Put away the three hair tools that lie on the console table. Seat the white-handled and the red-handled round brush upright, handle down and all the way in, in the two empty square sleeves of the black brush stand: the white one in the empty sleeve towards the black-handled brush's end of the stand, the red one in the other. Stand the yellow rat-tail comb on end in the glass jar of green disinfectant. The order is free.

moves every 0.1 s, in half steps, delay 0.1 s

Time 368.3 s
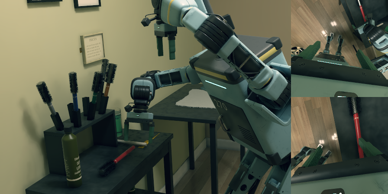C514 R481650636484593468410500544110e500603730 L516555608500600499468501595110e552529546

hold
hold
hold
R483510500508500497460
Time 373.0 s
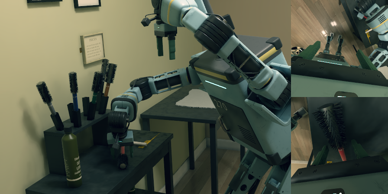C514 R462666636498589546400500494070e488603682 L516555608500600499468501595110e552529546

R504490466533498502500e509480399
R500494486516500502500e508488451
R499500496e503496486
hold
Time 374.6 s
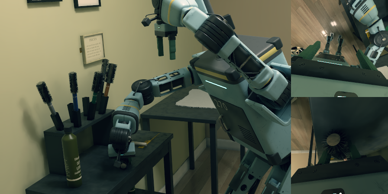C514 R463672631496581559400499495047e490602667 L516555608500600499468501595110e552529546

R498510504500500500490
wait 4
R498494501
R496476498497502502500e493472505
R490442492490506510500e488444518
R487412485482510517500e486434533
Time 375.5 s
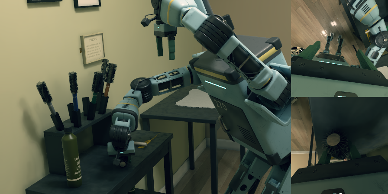C514 R462666631495583556400496497047e488596669 L516555608500600499468501595110e552529546

R481392476473518524500e488430542
R475384474466524528500
R473380478465526531500
R476380483467528530500
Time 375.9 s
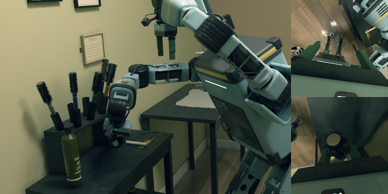C514 R457637625482592534405474520047e486581679 L516555608500600499468501595110e552529546

R479378483467530530500
R478378486466532528500
R479378490468532527500
R479378490468534527500
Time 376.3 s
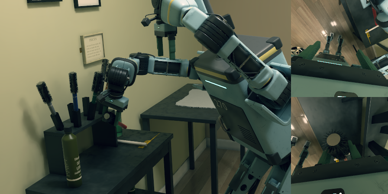C514 R453610623468593516421464549047e488569688 L516555608500600499468501595110e552529546

R479376490465538526500
R478376493463540528500
R477374494464540529500e518448516
R476376497464538529500e520444508
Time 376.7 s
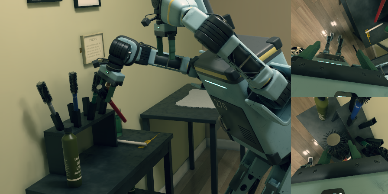C514 R448582621451587502447469579047e491558692 L516555608500600499468501595110e552529546

R477374499464538529500
R475370502464538532500
R477370509464538536500
R474374515467534537500
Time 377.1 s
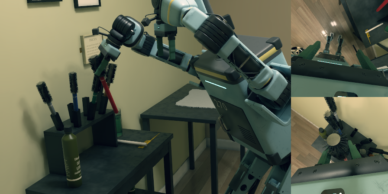C514 R443554622431572496479485597047e495547693 L516555608500600499468501595110e552529546

R467396523473526531500
R454424529481520522500
R433458536490512514500
R416486543
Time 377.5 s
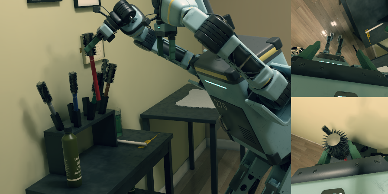C514 R431540629421561497493495600047e498543694 L516555608500600499468501595110e552529546

R407502549
R409502548499500503500
R414502544
R422502539
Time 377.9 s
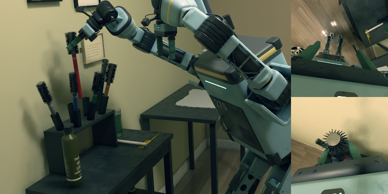C514 R413540638421561497493496600047e496546693 L516555608500600499468501595110e552529546

R441502528
R462504519
R482502510
hold
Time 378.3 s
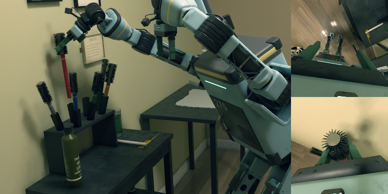C514 R404540643420560497493496600047e495547690 L516555608500600499468501595110e552529546

hold
hold
R504508495
R506518491
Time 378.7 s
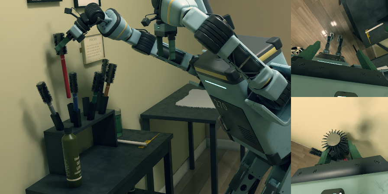C514 R404541642420560497493496600047e495548691 L516555608500600499468501595110e552529546

R506528491
R504532492501500497500
R500532493502500496500
R495530496501500494500
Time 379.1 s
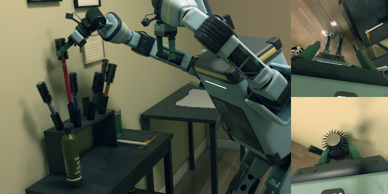C514 R405548641421562498493495600047e494551692 L516555608500600499468501595110e552529546

R489536498502500492500
R486544497502500489500
R492554498502500492500
R498560501502500496500
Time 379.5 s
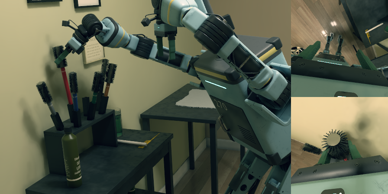C514 R402557640425566499493494600047e492554691 L516555608500600499468501595110e552529546

R502558503
R504550502499500498500
R500542500
R499528498
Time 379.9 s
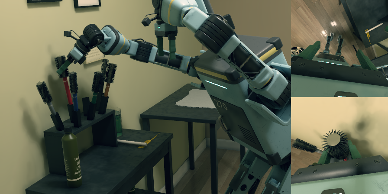C514 R403566642425566499494494600047e491559697 L516555608500600499468501595110e552529546

hold
hold
hold
R497510495502500496523
hold
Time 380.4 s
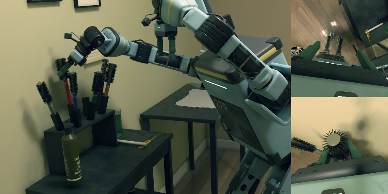C514 R403567642425566499494494600050e491560697 L516555608500600499468501595110e552529546

hold
hold
hold
hold
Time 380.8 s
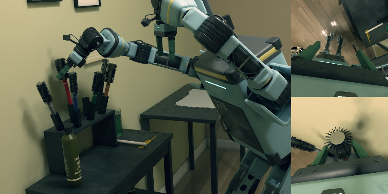C514 R403568641426567499493494600070e490560696 L516555608500600499468501595110e552529546

hold
hold
R509488499
R520476501
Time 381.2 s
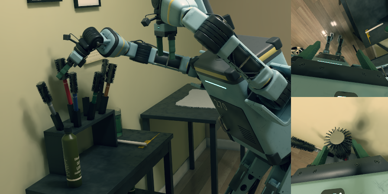C514 R403568641426567499493494600070e491559696 L516555608500600499468501595110e552529546

R536460500
R548452496
R564456483
R579470470500500500500
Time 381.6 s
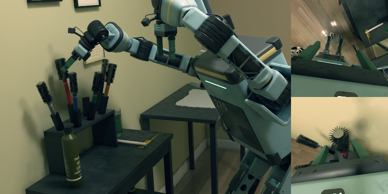C514 R414558640425567499493494600070e493555699 L516555608500600499468501595110e552529546

R592484461
R597496465498498497470
R597510487492496491500
R597524514487496487500
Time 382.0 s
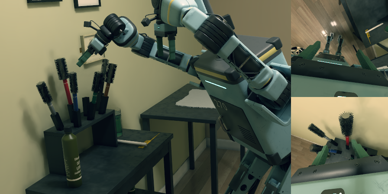C514 R433556633426567497492495600059e494553703 L516555608500600499468501595110e552529546

R592542536482494484500e512524579
R590560547480494477500
R579582541481498476500
R568600529487500477500
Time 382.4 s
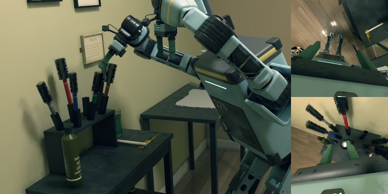C514 R455569642436575484489511599040e497560720 L516555608500600499468501595110e552530546

R558614518493504478500
R549616515495508479500e506542534
R542620515499512477500e505540528
R538622517500514478500e501544519
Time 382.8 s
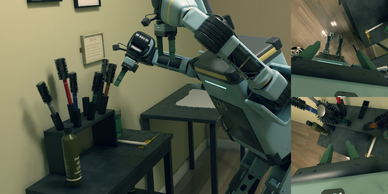C514 R464591646446582483495517598040e499570729 L516555608500600499468501595110e552529546

R534628525503516479500e504550519
R528620534504518481500e507544517
R523616545506520481500e510546522
R517606554506522481500e517540532
